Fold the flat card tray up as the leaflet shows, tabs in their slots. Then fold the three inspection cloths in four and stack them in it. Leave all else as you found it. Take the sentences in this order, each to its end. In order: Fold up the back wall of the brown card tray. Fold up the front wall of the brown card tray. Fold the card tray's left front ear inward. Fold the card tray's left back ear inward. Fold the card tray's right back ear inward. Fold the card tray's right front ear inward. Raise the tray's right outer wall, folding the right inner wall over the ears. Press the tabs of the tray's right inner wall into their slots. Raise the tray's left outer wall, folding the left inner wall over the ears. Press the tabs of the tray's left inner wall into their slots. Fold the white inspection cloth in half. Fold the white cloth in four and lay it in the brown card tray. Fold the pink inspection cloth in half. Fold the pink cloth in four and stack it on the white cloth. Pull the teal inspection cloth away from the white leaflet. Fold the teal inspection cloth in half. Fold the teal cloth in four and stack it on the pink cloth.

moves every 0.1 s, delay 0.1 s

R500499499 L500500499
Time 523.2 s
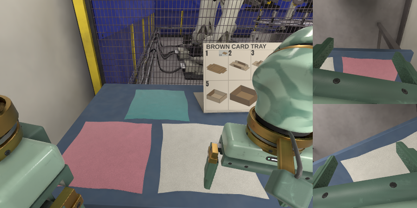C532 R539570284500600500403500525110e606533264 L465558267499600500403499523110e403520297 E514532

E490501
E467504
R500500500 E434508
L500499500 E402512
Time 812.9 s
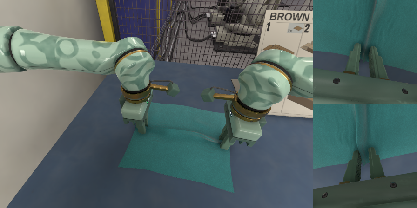C544 R546594304495600501520500598016e607521265 L490594316505600499480500402017e417529307 E512544

hold
R501503500500500500497 L499503500500500500497
hold
R500503500500500500497 L500503500500500499497
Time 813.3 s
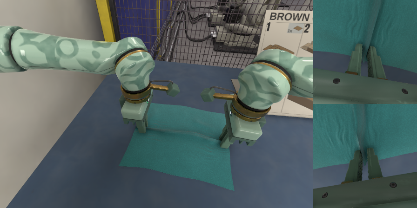C544 R546594304495600501520500598011e607521265 L490594316505600499480500402012e417529307 E512544

hold
R500503500500500500497 L500503500500500500497
hold
L500503500500500500497
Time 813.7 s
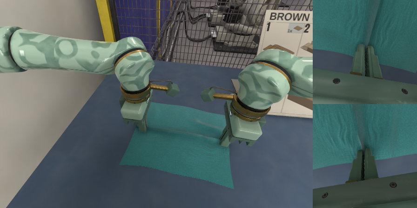C544 R546594304495600501520500598002e607521265 L490594316505600499480500402004e417530307 E512544

hold
hold
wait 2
L499503500500500500507
hold
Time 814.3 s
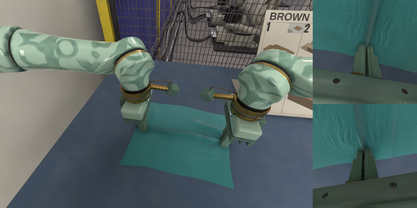C544 R546594304495600501520500598002e607521265 L490594316505600499480500402002e417530307 E512544

hold
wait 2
R500500500500500500497 L500500499500500500504
R500496500 L500496499
R501489500 L499490499
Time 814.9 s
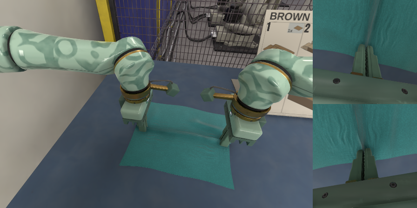C544 R546593304495600501520500598002e607520265 L490594316505600499480500402002e417529307 E512544

R501483500500500500504 L499483498
R500477499 L499477498
R500473499 L499474498
R500472498 L500471497
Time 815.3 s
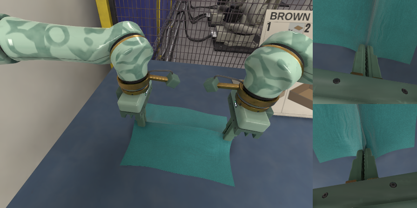C544 R546585304495600501520500598002e607517263 L490586316505600499480500402002e416526306 E512544

R499472497 L500471497
R497473495 L498473495
R496474493 L496474492
R495474491 L495475490
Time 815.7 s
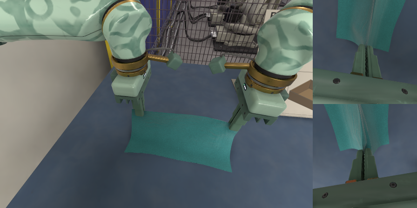C544 R545573302495600501520500598002e607511261 L489574314505600499480500402002e415519304 E512544

R495475490 L495476490
R494480487 L494479487
R492484484e499488493 L493483484
R492485482 L492486482
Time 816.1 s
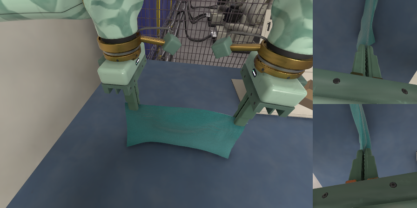C544 R543563297495600501520500598002e606506258 L487564309505600499480500402002e413514301 E512544

R492486482 L492487481
R492490481 L492490481
R492493481500500501500 L493493481
R491494481 L493494481
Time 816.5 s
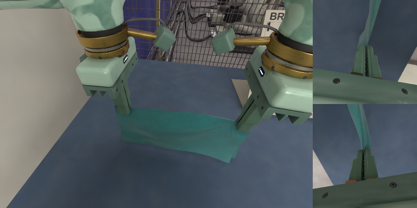C544 R540558290495600501520499598002e606502255 L483559301505600499480501402002e409511299 E512544

R491495480 L492495480
R490497477 L490497477
R489499474499500500500 L489499474499500500500
R491501477498500500500 L492501477498500500500
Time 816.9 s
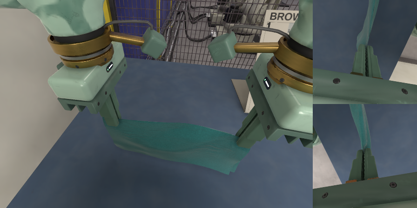C544 R536557280495600502520499598002e606500254 L479558292505600500480501402002e406511296 E512544

R494502484498500501500 L495502484
R498502492 L498502492498500501500
R500500497
hold
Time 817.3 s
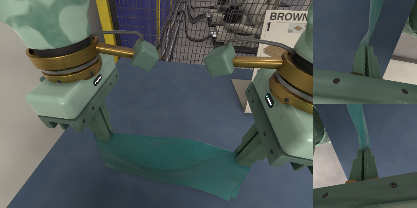C544 R534558274494600500520501598002e606500254 L477559286505600497480498402002e404511296 E512544

hold
R500500500
hold
hold
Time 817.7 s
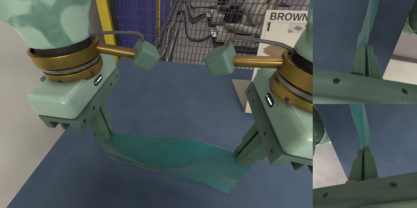C544 R534558275494600500520501598002e606500254 L477559286505600497480498402002e404511296 E512544

hold
hold
hold
hold
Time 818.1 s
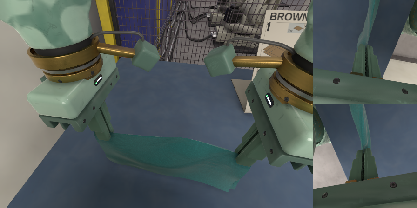C544 R534558275494600500520501598002e606500254 L477559286505600497480498402002e404511296 E512544

hold
hold
hold
hold
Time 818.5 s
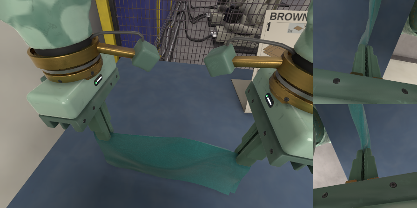C544 R534558275494600500520501598002e606500254 L477559286505600497480498402002e404511296 E512544

hold
hold
hold
hold
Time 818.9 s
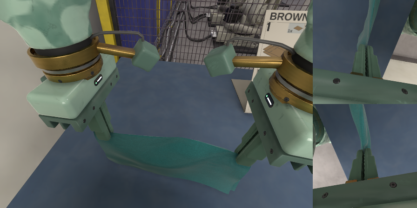C544 R534558275494600500520501598002e606500254 L477559286505600497480498402002e404511296 E512544

hold
hold
hold
hold
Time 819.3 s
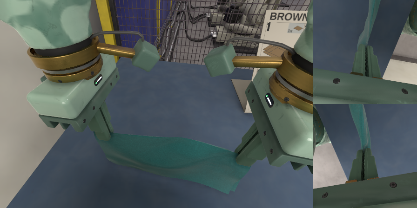C544 R534558275494600500520501598002e606500254 L477559286505600497480498402002e404511296 E512544

R500506503497500500500 L501506503497500500500
R501513508494500501500 L502512508495500501500
R503516514493500501500 L502515514494500501500
R505515517494500501500 L503515517494500501500
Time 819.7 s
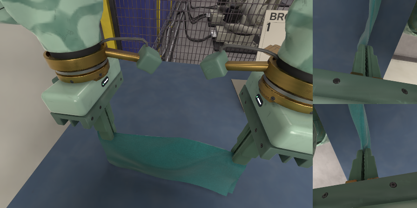C544 R534561277493600494520508598002e606503256 L478562289504600492480493402002e404513297 E512544

R505514520494500501500 L504514520494500501500
R505513524494500502500 L505513524494500502500
R506514527494500502500 L505514527494500502500
R507516528494500501500e491508512 L505516528494501501500
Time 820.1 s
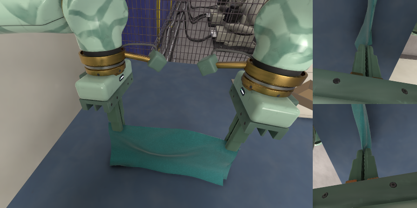C544 R536568287491598483520518596002e605508261 L480568298501598481480482404002e407518300 E512544

R507519528495499501500 L505519529494500501500
R507521529495499501500 L506521529494500501500
R507524528494500501500 L506523528494500501500
R506524527494500501500 L505524527495500501500
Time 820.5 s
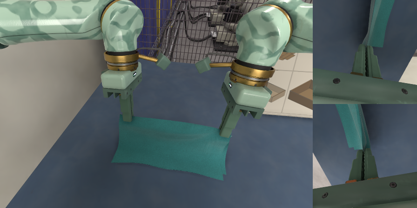C544 R539576300489596473518528594002e600513267 L483577311500596471480471406002e413522304 E512544

R506522525495500500500 L505522526496500501500
R506520523496500500500 L505519523496500501500
R505517521496500501500 L504516521495500501500
R504514519495500501500 L504513520495501501500
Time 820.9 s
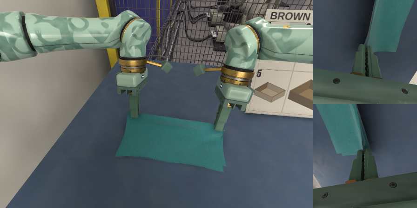C544 R541586311487593465518537591002e594520274 L485587322498593463480463409002e422527308 E512544

R504510516496500500500 L503510516496501501500
R503506512498500500500 L502506512498500501500
R501502507 L501502507
hold
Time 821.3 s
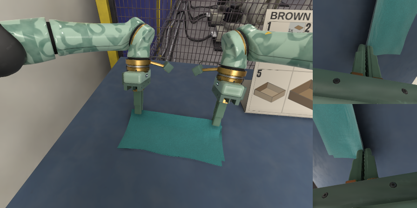C544 R542590318486591460517542589002e587525278 L486591329497590457481458412002e430529309 E512544

hold
hold
hold
R501498500500500500540 L500498500500500500540
R501495502500500500540 L500496502500500500540
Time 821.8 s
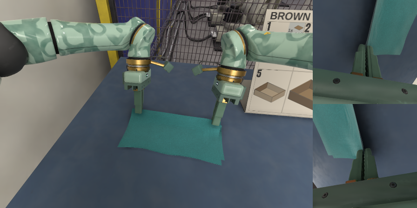C544 R542590318486591460517542589002e586525279 L486591329497591458481458411002e431530310 E512544

R501489506502500499540 L501490506503500500534
R501484508506500498500 L502484508506500499500
R502481507508500498500 L502481506508500498500
R501483504508500499500 L501482504508500498500
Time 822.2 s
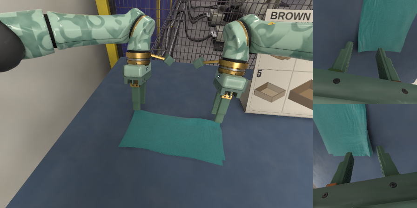C544 R543585321488593465518536591044e586522278 L487586332498593463480463409044e431527309 E512544

R500489502505500499500 L500489502
hold
hold
hold
